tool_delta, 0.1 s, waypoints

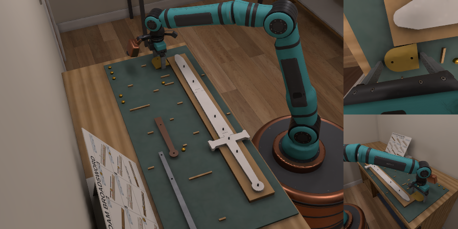R -124 1137 1534, 0 100 0, 39 0 -92, 100. Base. Camera 1167, -4 70 71, 100 5 0

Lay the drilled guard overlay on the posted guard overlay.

R500500500500500500476
